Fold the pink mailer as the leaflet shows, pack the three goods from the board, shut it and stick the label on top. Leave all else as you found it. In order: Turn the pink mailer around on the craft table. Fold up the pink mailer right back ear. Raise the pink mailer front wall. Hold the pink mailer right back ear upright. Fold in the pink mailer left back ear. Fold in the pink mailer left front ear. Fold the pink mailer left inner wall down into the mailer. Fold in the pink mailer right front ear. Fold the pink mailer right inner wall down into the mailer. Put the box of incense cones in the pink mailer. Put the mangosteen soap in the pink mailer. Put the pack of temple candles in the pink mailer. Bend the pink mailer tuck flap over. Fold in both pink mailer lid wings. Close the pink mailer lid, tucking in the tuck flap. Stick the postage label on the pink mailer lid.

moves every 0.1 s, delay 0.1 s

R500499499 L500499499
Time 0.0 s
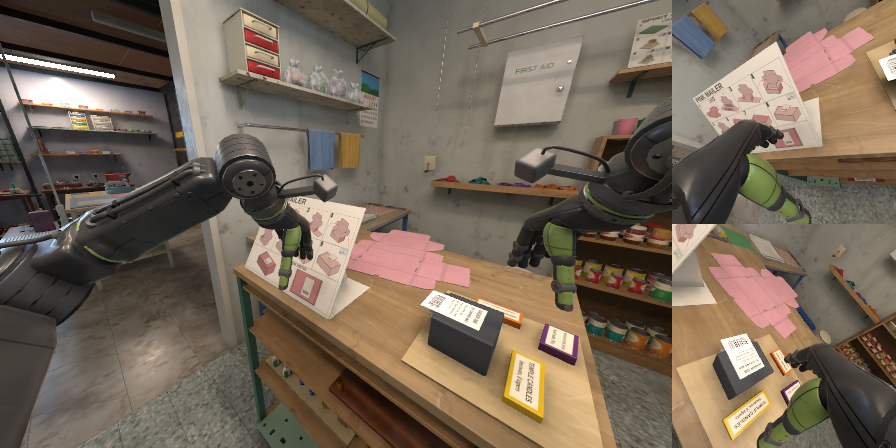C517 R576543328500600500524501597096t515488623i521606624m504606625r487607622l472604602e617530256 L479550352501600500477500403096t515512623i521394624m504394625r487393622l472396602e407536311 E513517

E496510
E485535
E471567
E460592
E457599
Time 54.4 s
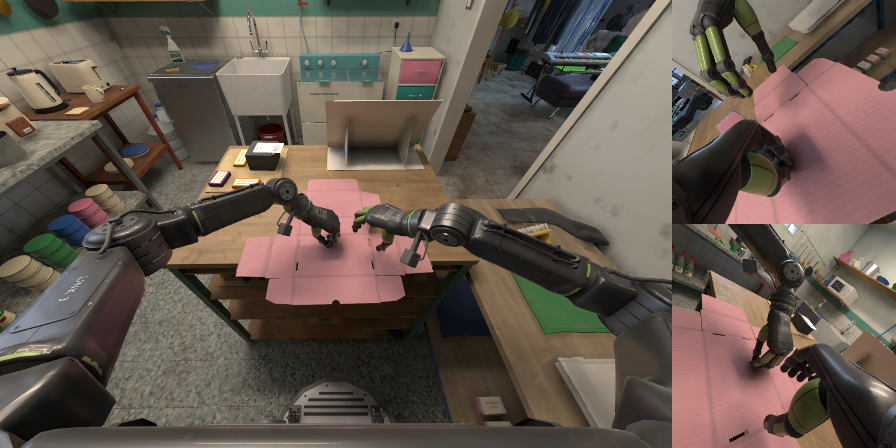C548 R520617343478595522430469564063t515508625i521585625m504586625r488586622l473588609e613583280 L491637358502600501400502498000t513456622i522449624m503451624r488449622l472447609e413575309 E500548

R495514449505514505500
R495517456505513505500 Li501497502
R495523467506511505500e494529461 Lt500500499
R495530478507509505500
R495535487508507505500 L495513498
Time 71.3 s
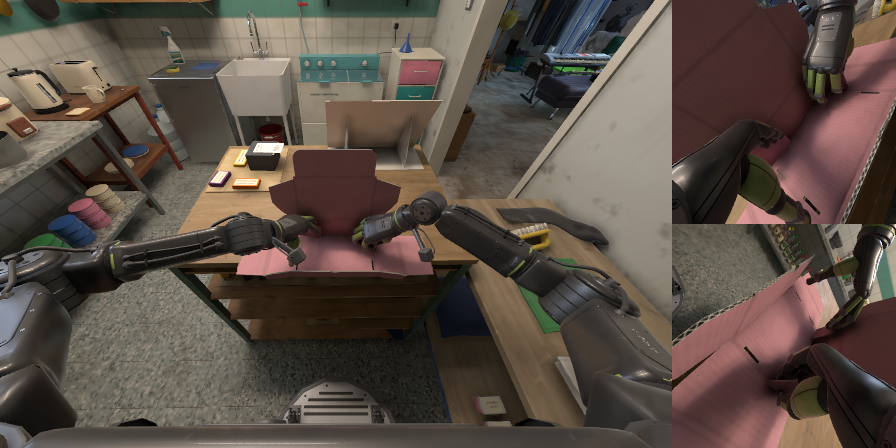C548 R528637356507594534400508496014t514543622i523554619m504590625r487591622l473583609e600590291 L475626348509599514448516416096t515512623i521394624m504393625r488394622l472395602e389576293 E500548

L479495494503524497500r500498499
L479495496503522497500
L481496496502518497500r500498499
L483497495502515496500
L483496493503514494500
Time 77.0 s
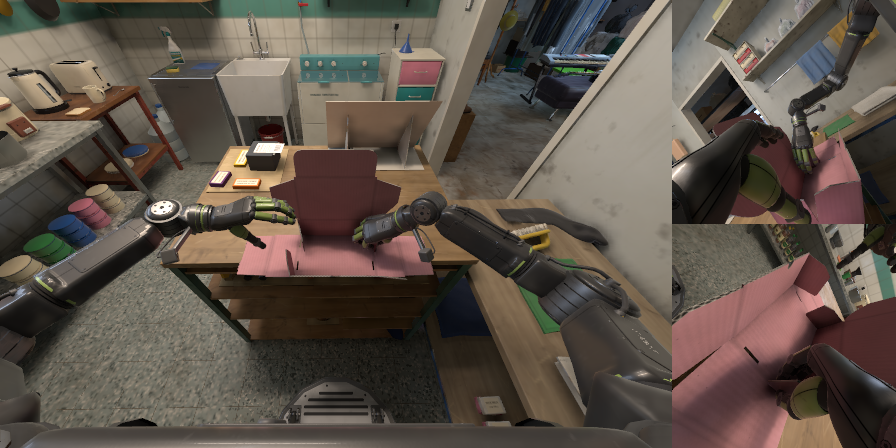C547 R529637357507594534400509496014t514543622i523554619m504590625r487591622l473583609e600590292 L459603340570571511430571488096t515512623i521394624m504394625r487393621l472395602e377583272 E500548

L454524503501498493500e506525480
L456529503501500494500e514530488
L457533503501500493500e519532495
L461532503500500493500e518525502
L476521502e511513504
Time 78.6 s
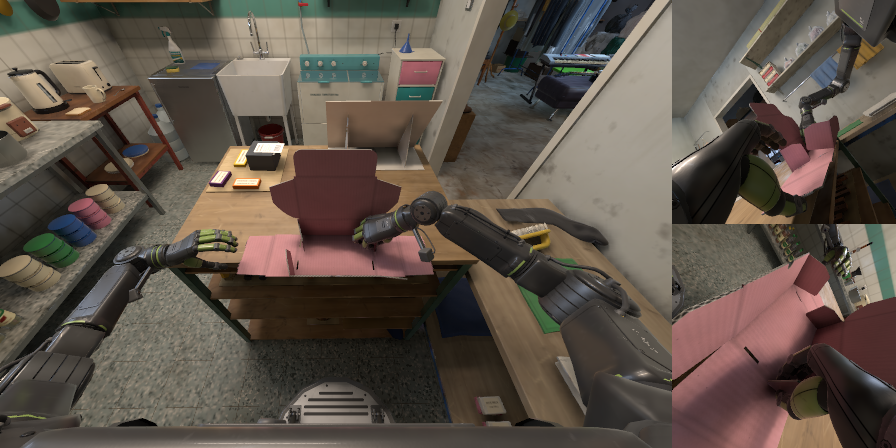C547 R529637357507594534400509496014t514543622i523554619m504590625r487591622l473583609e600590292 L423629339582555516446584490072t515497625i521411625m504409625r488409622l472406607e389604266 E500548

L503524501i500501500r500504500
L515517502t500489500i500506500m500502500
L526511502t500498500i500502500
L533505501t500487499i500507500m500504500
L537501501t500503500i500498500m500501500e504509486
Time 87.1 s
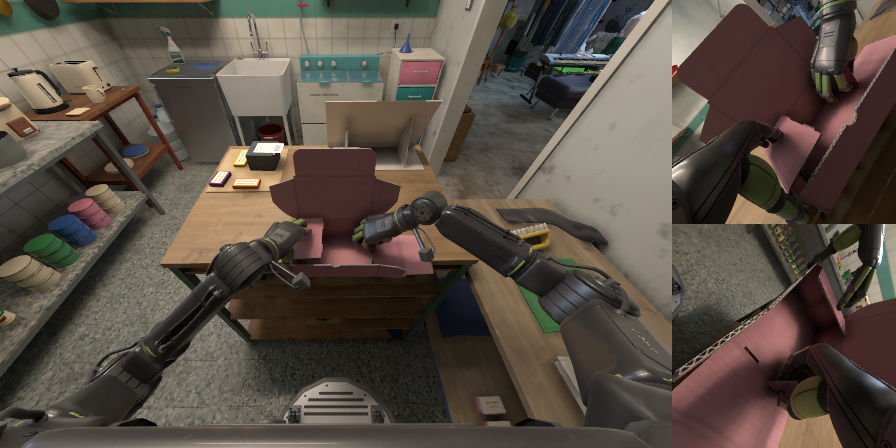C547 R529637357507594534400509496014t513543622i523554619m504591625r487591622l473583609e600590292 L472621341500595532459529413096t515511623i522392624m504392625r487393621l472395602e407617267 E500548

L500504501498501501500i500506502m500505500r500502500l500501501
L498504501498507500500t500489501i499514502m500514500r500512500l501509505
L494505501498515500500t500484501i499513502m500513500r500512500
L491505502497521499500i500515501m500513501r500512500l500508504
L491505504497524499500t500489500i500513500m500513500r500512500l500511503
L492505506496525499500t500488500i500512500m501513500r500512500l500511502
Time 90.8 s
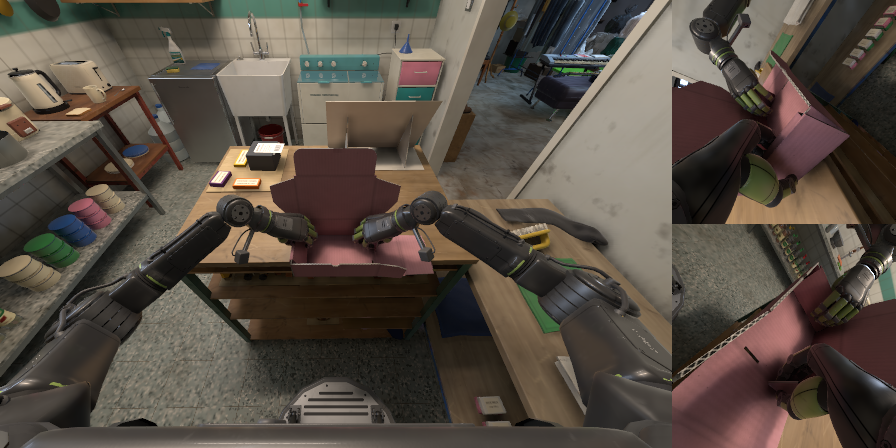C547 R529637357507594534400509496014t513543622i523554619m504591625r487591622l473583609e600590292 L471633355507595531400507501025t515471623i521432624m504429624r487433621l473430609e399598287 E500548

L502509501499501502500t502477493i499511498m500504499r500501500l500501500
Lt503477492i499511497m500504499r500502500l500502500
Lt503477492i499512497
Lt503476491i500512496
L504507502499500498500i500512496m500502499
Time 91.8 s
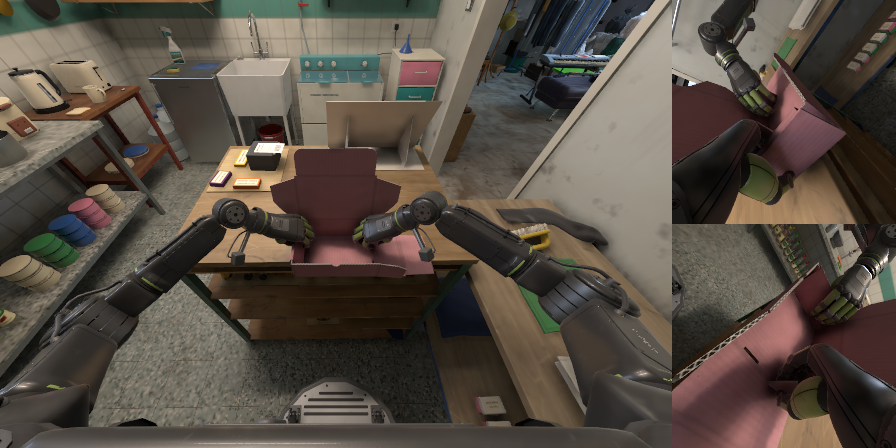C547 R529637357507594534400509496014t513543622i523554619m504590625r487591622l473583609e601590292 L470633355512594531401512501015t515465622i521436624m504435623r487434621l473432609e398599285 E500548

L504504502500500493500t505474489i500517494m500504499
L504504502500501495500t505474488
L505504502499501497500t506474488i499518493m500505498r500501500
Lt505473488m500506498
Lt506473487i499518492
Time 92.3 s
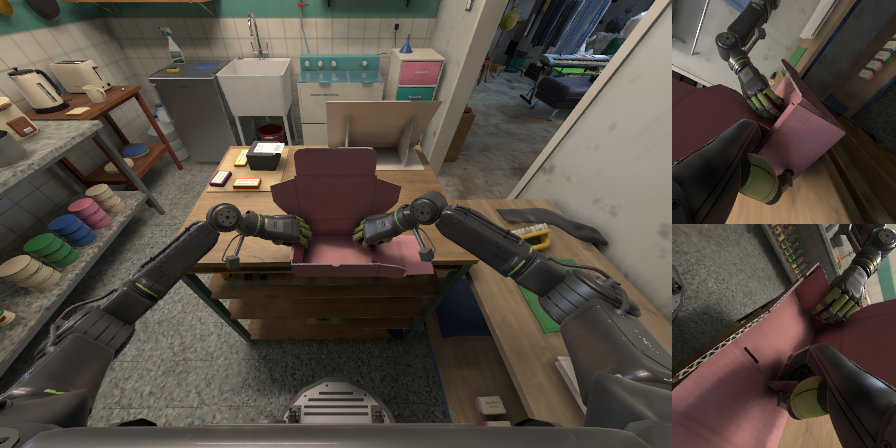C547 R529637357507594534400509496014t513543622i523554619m504590625r487591622l473583609e601590292 L470634355522592531403523501012t514463621i521437624m504435623r487434621l473432609e397601282 E500548

L506503502500500499500t506472487i500519492m501506497
Lr500501500
hold
L506503501499501501500t504480491i498513495m500504498
L505500502499500504500t501494498i499504499m500501500
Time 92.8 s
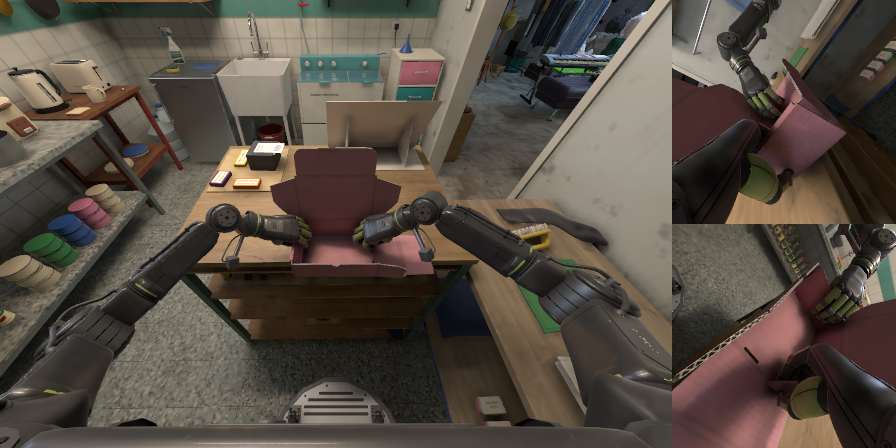C547 R529637357507594534400509496014t513543622i523554619m504590625r487591622l473583609e601590292 L470634355523592531403524500011t515462621i522438624m505436623r487435622l473432609e397601281 E500548

L506499502500500508500t500502500i500499500m500499500r500498500l500499500
L508503502500501512500t500503500i501497500m500497500r500496500l500496500
L509507501500501513500t500502500i500497500m500496500r500495500l500495500
L507507501500500508500
L504505502499500503500t500497499i500499500m499500500
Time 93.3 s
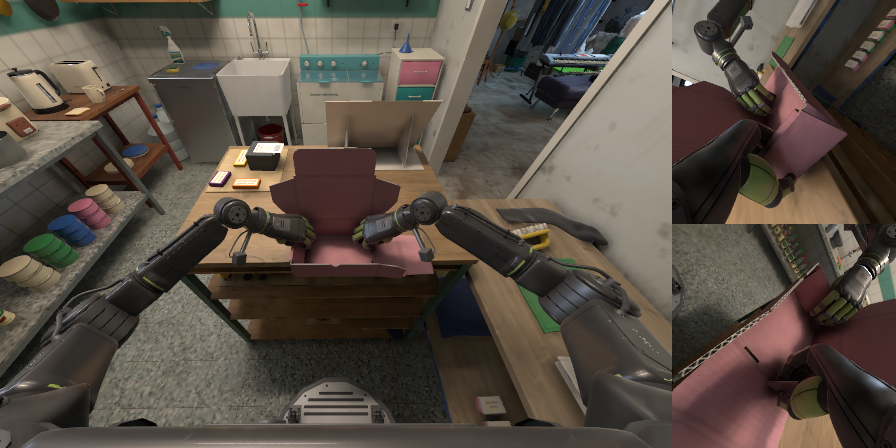C547 R529637357507594534400509496014t513543622i523554619m504591625r487591622l473583609e600590292 L471634355508595531400508501022t514470622i522433625m505433623r487431622l473429610e398598286 E500548

Lm500502500
Lt500494499m500502500
Lt501504502i499498501m500501502r500505500l500504500
Lt501505502m500501502
Lm500502502r500505500l500505500
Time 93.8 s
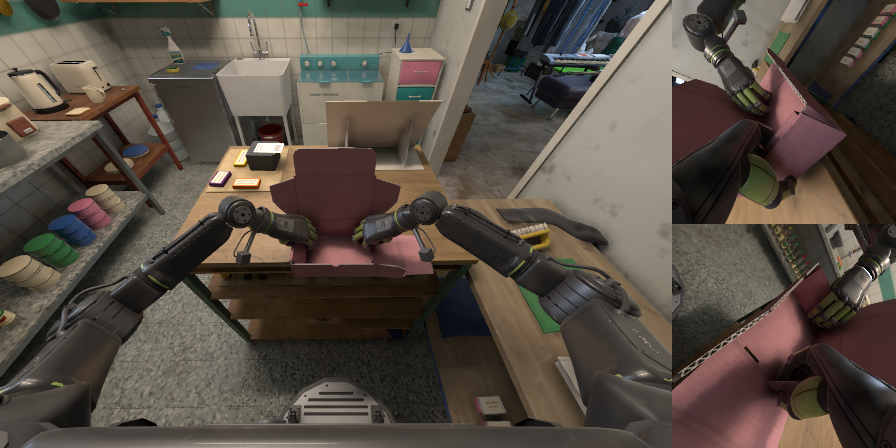C547 R529637357507594534400509496014t513543622i523554619m504591625r487591622l473583609e600590292 L471634355505595530400505501027t514474623i521431625m504433624r487432622l473429610e399598287 E500548

Lt502491499i500505499m500500499l500504500
L500502502500500500500t503473492i500514496m500504498
Lt505460483i499521493m500508496
Lt505460481i499520493m500509497
Lt505463481i499516494m500509497r500504500l500503500
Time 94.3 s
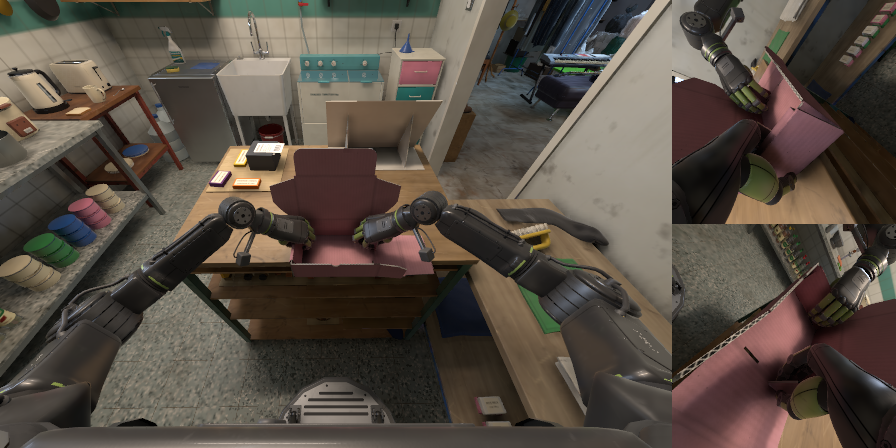C547 R529637357507594534400509496014t513543622i523554619m504590625r487591622l473583609e600590291 L471635355505595531400505500015t515468623i521440623m504437623r487435622l473434610e399598286 E500548

Lt505467483m500506499r500505500l500504500
Lt505467483i500513495m500505499r500505500l500505500
L508498501
L507498501500501497500t505466482
L507498501500501494500
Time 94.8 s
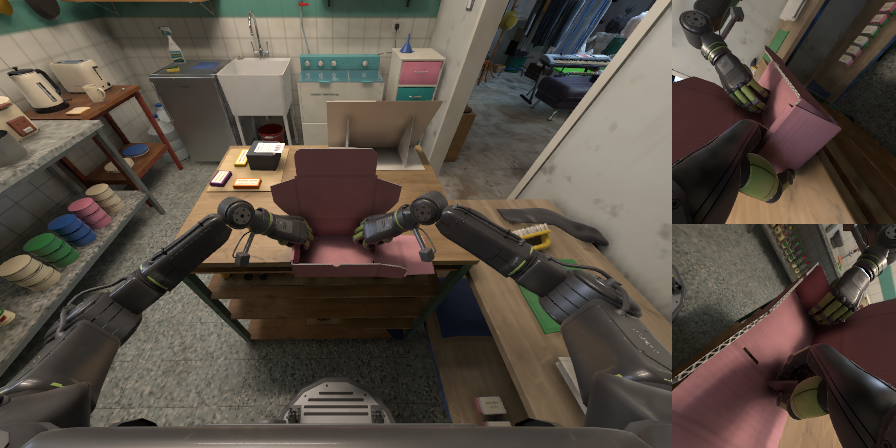C547 R529637357507594534400509496014t514543622i523554619m504589625r487591622l473583609e601589291 L470635355505595531400505500004t515463622i522445623m504444622r487441622l473439610e399598286 E500548

L506498501500501493500m500504498
L506498501500501492500m500505498
L506497501500500491500
L506497501500500491500m501506497
L506497501500501492500
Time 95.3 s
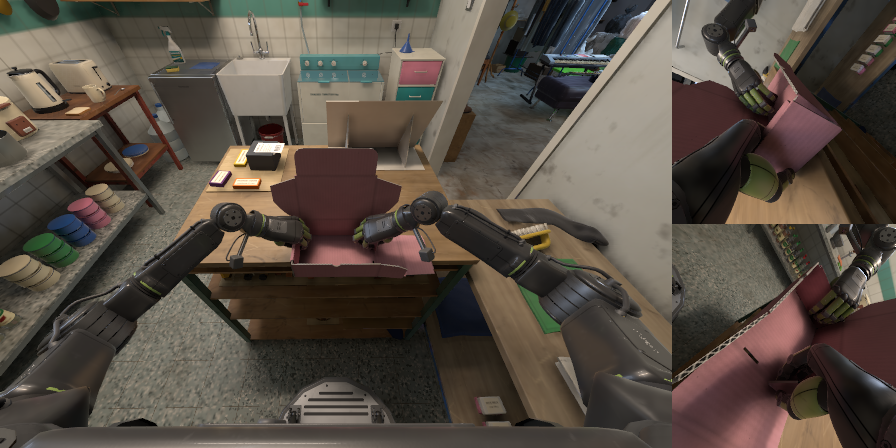C548 R529637357507594534400509496014t514543622i523554619m504590625r487591622l473583609e601589291 L470635355517594531402517500004t515462622i522444623m504443623r487441622l473439610e398600283 E500548

L506497501500501494500r500501500l500503499
Lt504468482m500507496
Lr501507497
L506498502
Lt505468483i498512495r501506498
Ll501503499
Lr500505498
Rm499501501 L506497502502499497500t504471486i500510496r500504498
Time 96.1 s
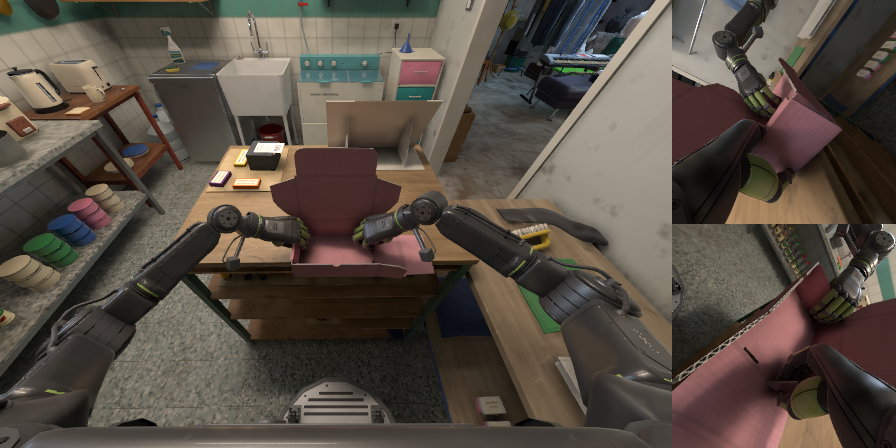C548 R529637357507594534400509496014t514543622i523554619m504590625r487591622l473583609e601590291 L469635354522593531403523501004t515462622i520444623m504443623r488442622l473439609e397601281 E500548

Rt503513495i499493498m499502501 L505495501510496494500t503478491i500506498m500505497r500503499
Rm499503501 L503492501519494492500t502482493i500504498m500504497l501502499
Rm499503501 L501491501522493491500t502486495i500501500m500503498
Rm499502501 L499492502521493492500t500487495i500499500m500502498r500503499l501503499
Rm500501501 L499497502515495494500t498487495i500496501m500501499r500502499l500503499
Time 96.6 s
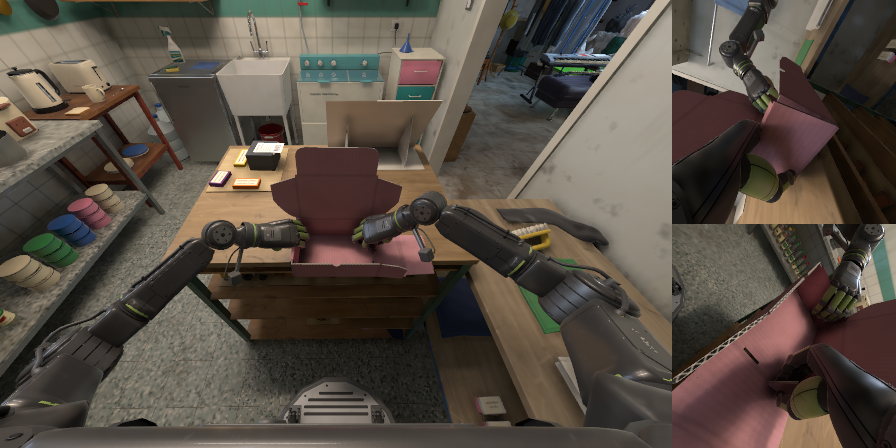C548 R529637356507594534400509496015t513542623i524553619m504589624r487591622l473583609e600590291 L470633354526582550405530500007t517466623i520445623m504443622r487440622l473435609e394605272 E500548

L499501502510497495500t495487496i500496501l498503499
L499505502t495488496
L500508501m501501499r501504498l497503500
L500511501t496490497i500501500
L499515501
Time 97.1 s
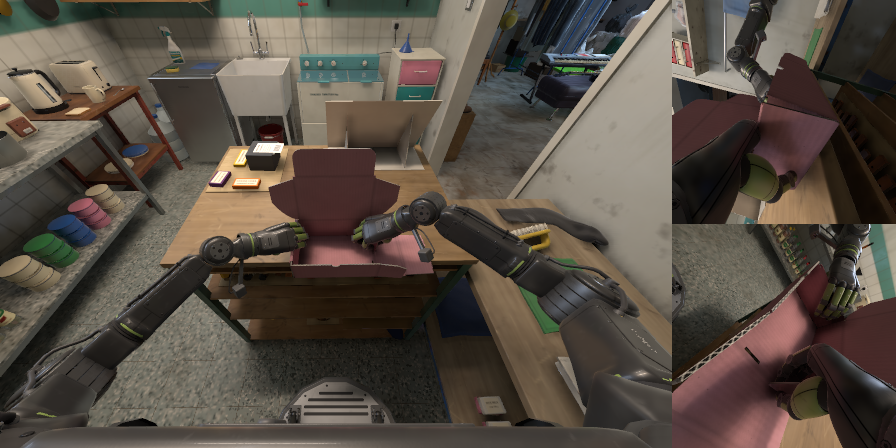C548 R528637357507594534400509496015t513542623i524553619m503590623r487591622l473583609e600590291 L469633355528573562406535500010t516467623i521440624m504442622r487439622l474433609e393607266 E500548

L499519501t496491497i500501500m500501500r500504498
L499522501t501489497i500503499m499498502r500503499l498503499
L499522501
hold
Ll498502500
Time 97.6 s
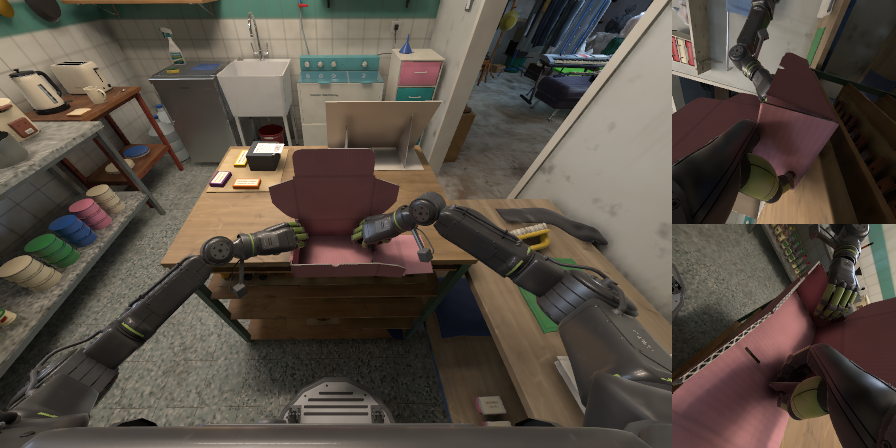C547 R528637357507594534400509496015t512542623i524553619m503590623r487591622l473583609e599590293 L469634356528573562407537499010t515466623i521442624m504440624r487438622l474432609e393608267 E500548

hold
hold
L500524501
L500526501
hold
hold
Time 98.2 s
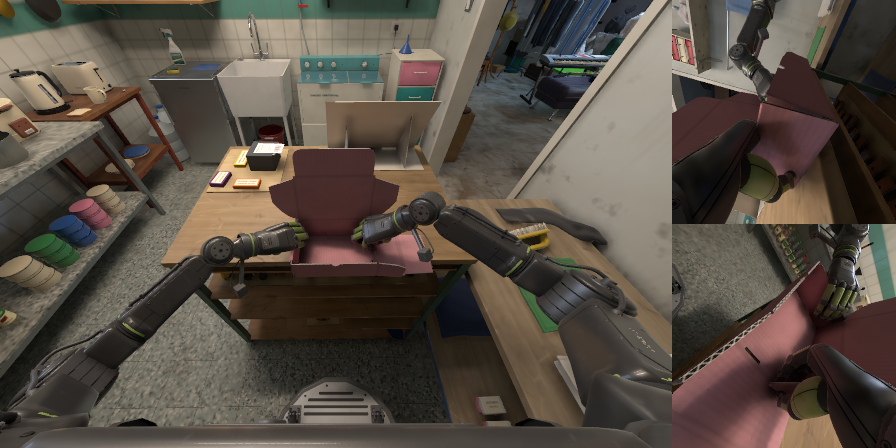C547 R528637358507594534400509496015t512542623i524553619m503590623r487591622l473583609e599590293 L469634357528573562407537499010t515466623i521442624m504440624r487438623l474431609e393608267 E500548

hold
L499521501504501500500
L499515501504501498500
L499510501504501497500
L499505501504501497500
L499500501504501496500
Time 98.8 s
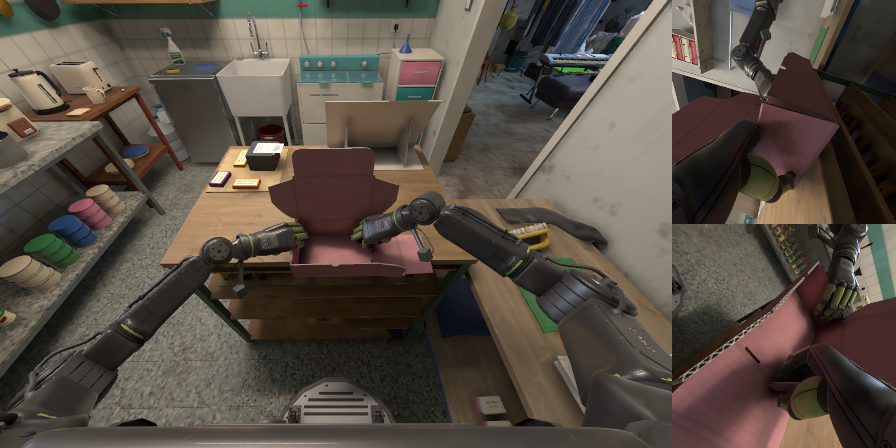C547 R528637357507594534400509496015t512542623i524553619m503590623r487591622l473583609e599590292 L469633356530573562408539498011t515467624i521442624m504440624r487438623l474431609e393608266 E500548

L499496501504501495500
L498497501503501495500
L498499501
L498503501t500488496i500501500l498502500
L498507501
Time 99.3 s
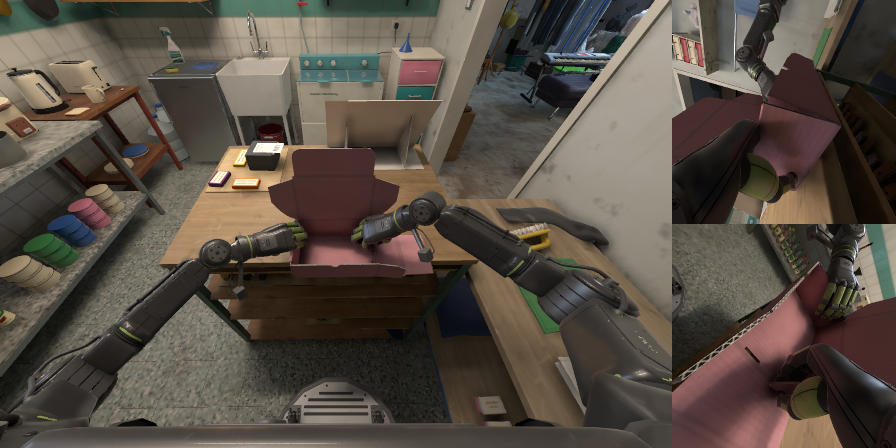C548 R528637356507594534400509496015t513542623i524553619m503591623r487591622l473583609e600590291 L469633355531571563409541499012t516468624i521442624m504440624r487438623l474430609e393609264 E500548

L498511500
L498515500
L498519500
L498522500
L498523501
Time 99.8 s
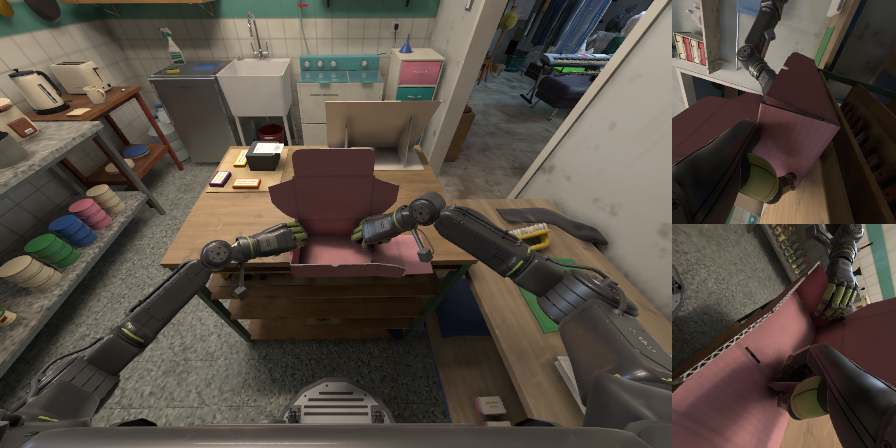C547 R528637357507594534400509496015t512542623i524553619m503591623r487591622l473583609e599590292 L469633356532571563410543498013t515468623i521441624m504440624r487437623l474429610e394610264 E500548

Li500502499l499502500
hold
hold
L498524500501502497500
L498525500
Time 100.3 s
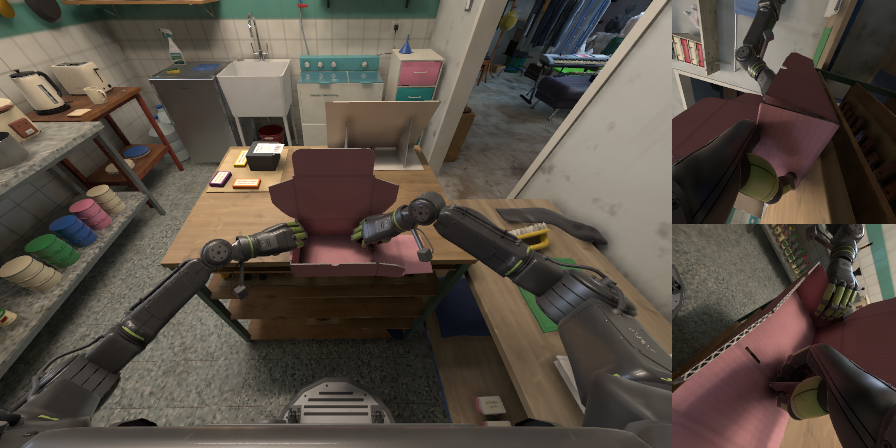C547 R528637358507594534400509496015t512542623i524553619m503591623r487591622l473583609e599590293 L469633357532570564409542499012t516468623i521441624m504440624r487437623l474429610e394609265 E500548

hold
L498526500
hold
hold
Rm503498504 L499514501499500497500t500494499i500501500r500502499l499501500
Rm504495504 L500503501498500500500t499500500i500501500r500501500l501500500e498499499
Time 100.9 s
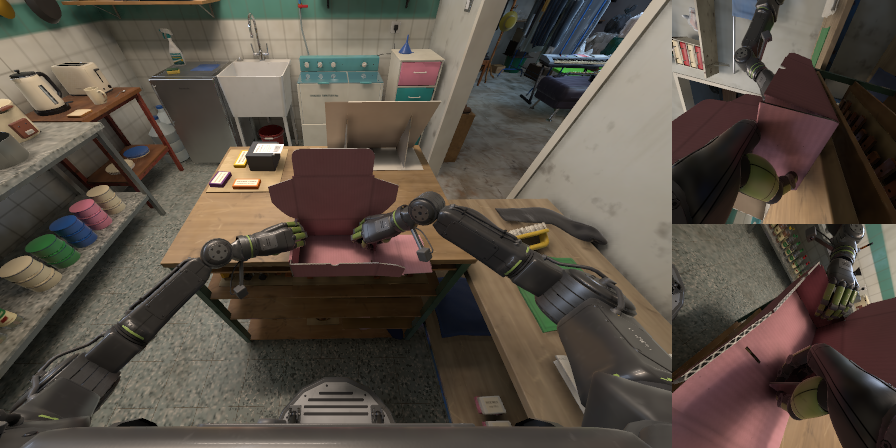C547 R528637358507594534400509496015t512542623i524553619m503591623r487591622l473583609e598590293 L468633357531570565409540501012t517468623i521441624m504440624r488438623l474430610e393609266 E500548

Rm505492504 L502500502495502503500t500503500i500498500m500498500r500498500l500498500e496492509
Rm505492504 L503499503493505510500t501505500i500495500m500496500r500497500l500496500
L504501500487506514500m500496500l500498500
Rm504498503 L503504499484505516500l500501500
L503506500483505517500l500502500
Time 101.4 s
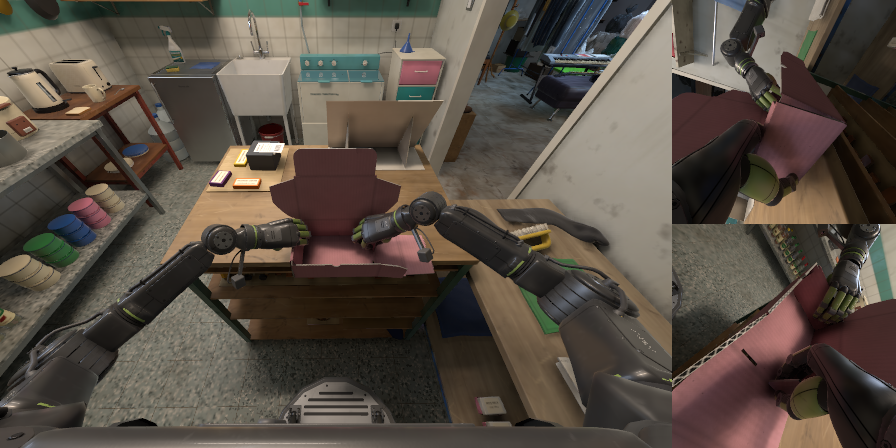C548 R528637357506594534400508496013t515541623i524554620m505585625r487591622l473583609e600590291 L470633355522583551404527499021t517471623i521436624m504435624r487434623l474426610e393603274 E500548

L503505501484504516500
L502503501490502510500
L501501501
Li500502500
R506519499
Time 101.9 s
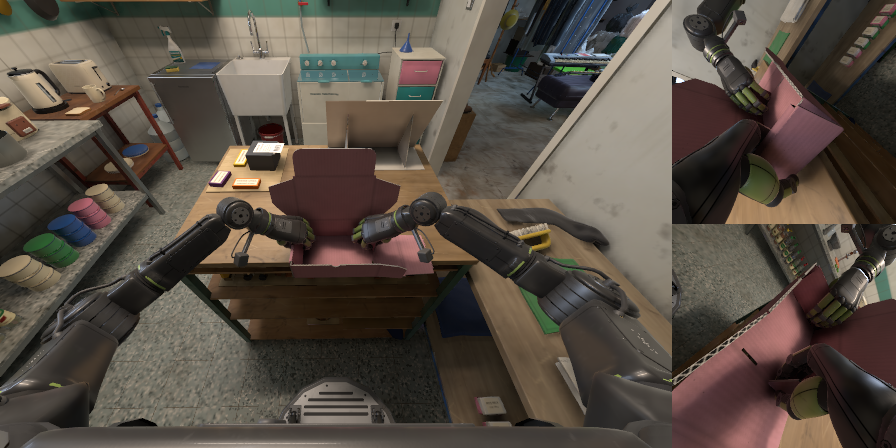C548 R528637356505594534400507496014t515542623i524554620m505587625r487591622l473583609e600590291 L470635354505595531400505501022t517472623i521435624m504435624r487433623l474428610e398598285 E500548

hold
hold
Li500502499
L500500500
Li500503499
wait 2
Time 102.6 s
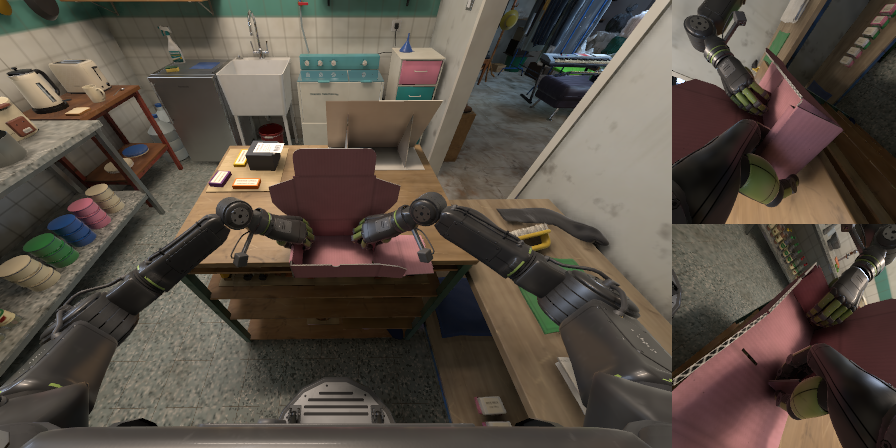C548 R528637357505594534400507496014t515542623i524554620m505587625r487591622l473583609e600590291 L470635354506595531400506501022t517472623i521435624m504435624r487433623l474428610e398598285 E500548

Lt498498501i500496501m500503501r500508499l499503500
Li500495502
Lm500503501r500508499l499503500
Lt500496500m500499500r500502499l500505500
Lt500495500l500506500
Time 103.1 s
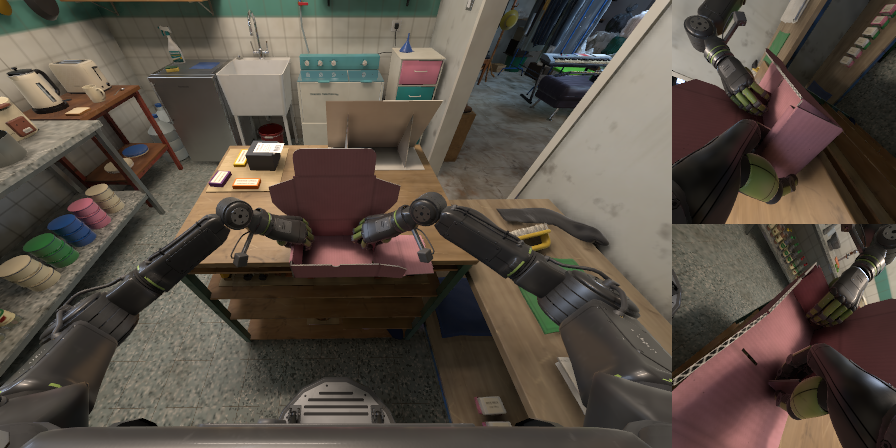C548 R528637357505594534400507496014t515542623i524554620m505587625r487591622l473583609e600590291 L470635354506595531400506501021t515471624i521431626m504437625r487439623l473431610e398598285 E500548

Ll500506500
Lt500498500l500506500
Lt501485495i500510498m500505499r501504499l500502500
Lt503470486i500519494m501510496r501506498
Lt506460477i499524491m501513495r501507497
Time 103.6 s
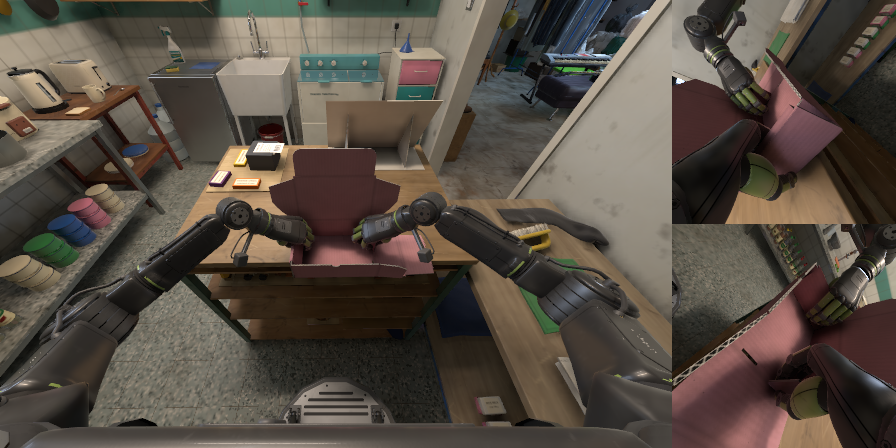C548 R528637357505594534400507496014t515542623i524554620m505587625r487591622l473583609e600590291 L470635354505595531400505501017t515467624i521433626m504436625r487438622l472439610e398598285 E500548

Lt505464479i499516493m501509496r500504498
Lt504466481i499515494m500509497r500506498l500501500
L505498501500500499500r500506498
L504498501500500497500m500509496r501506498
L503498501500500494500t505466480
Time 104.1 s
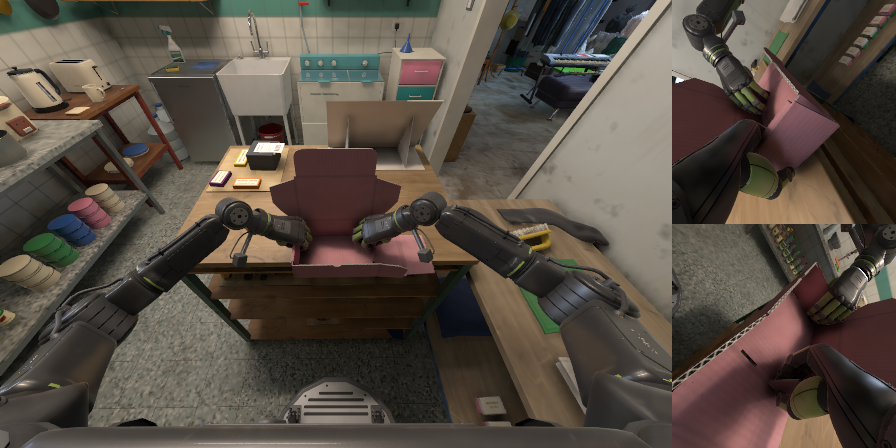C548 R528637357506594534400507496013t515542623i524554620m505586625r487591622l473583609e601590291 L469635354506595531400506501003t516460622i520442623m504442624r487442621l472439610e398598285 E500548

L502498501500500492500
L502497501500500492500
L502497502500500492500l500502499
L502496502500499492500
L501496502500499493500
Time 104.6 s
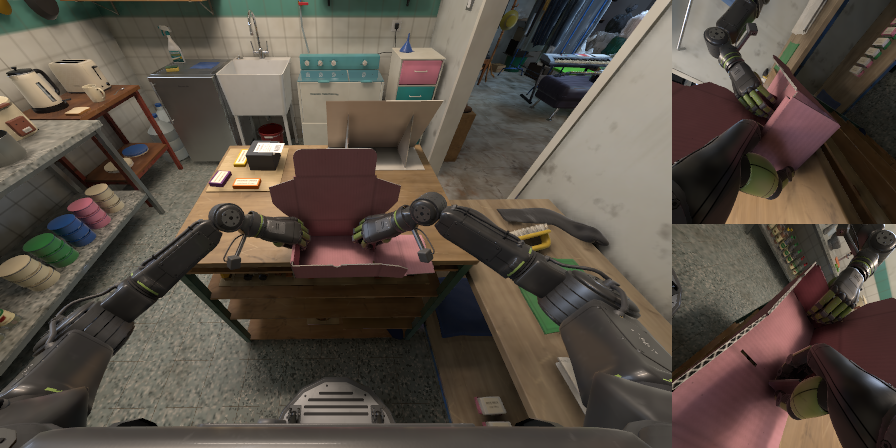C548 R528637357506594534400507496013t515542623i524554620m505586625r487591622l473583609e601590291 L469635354518594530402518501003t516460622i520442624m504441624r488441622l472438610e397599282 E500548

L501496502500499495500t505467481r500507497l501504499
L502496502501499497500
hold
hold
Rm498507501 L502494502510496494500t503473486i500511496m500508496
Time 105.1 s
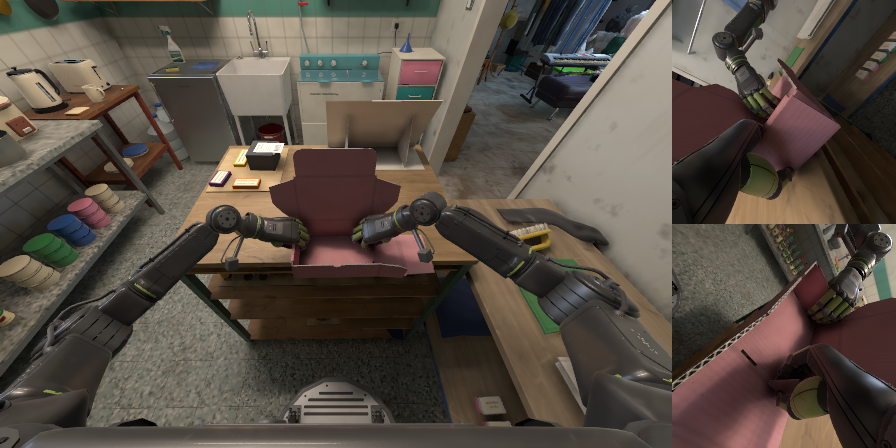C548 R528637357505594534400507496013t515542623i524554620m505586625r487591622l473583609e600590291 L469635354522593530402522501003t515460622i520442624m504441624r487440622l472437610e396600281 E500548

Rm497507501 L502492501520493491500t503478490i500508497m500507497r501506498l500504499
Rm497507501 L501490500523493490500t502481492i500505498m500505497
Rm498507500 L500491500521493491500t500481492i500501499m501503498r501505498l501505499
Ri499495499m499505501 L500496501516495492500t497481493i500498501m500501499l500505499
Ri499496498m501502501 L499501501511497494500t494480493i500496502r500504498l500505499
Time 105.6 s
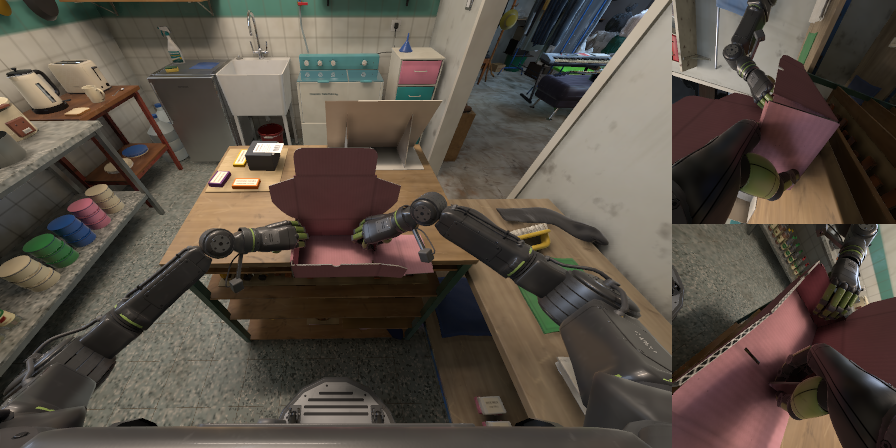C548 R528637356506594534400508495015t512542623i524554620m502590623r487591622l473583609e600590291 L469633354526578557405532500008t521466624i521444623m504442623r488440622l473435610e392605269 E500548

L500505501507498496500t493481493m499500500
Rm503497502 L500507501t493482493i500499500l498505499
L500511501t493482494m501500500r500504498
Ri499497499m503497502 L500514501t494483494l498505499
Rm503497502 L500518501
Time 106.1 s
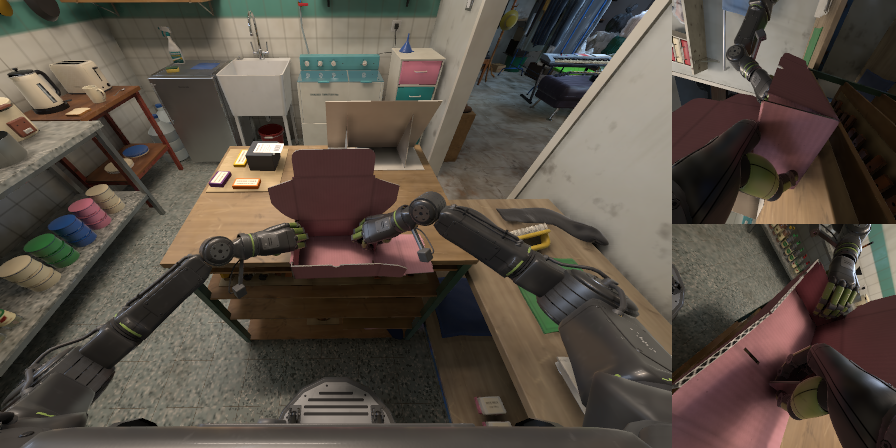C547 R528637357507594534400509496015t513542622i524554619m502591623r487591622l473583609e600590292 L469633355527574561406535499010t517466624i521440624m504441624r487439622l474433610e392607266 E500548

L500521501t500483494i500504499m500501500r501503499l498504499
L500521501
Ll498504499
L500521501i500502499l498503500
hold
hold
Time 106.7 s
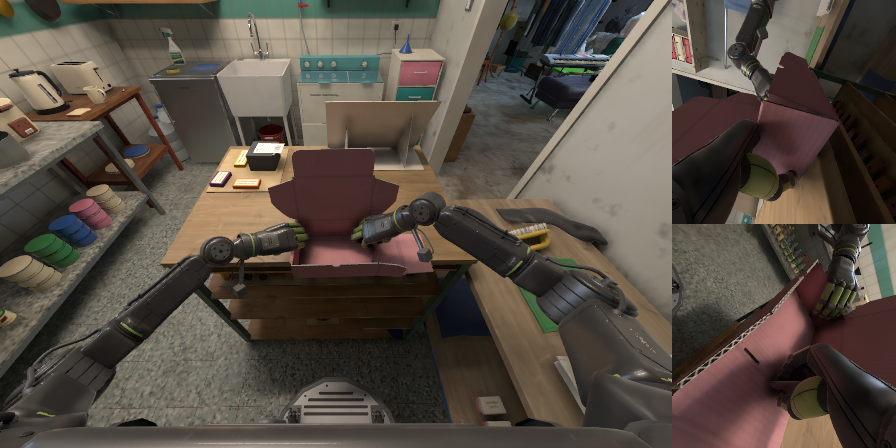C547 R528637358507594534400509496015t513543622i524555619m502591623r487591622l473583609e599590292 L469634356527574561407536498009t517466624i521443623m504441624r488438622l474431610e393607267 E500548

L500522501
L500523501
hold
hold
hold
L500525501
L500527501
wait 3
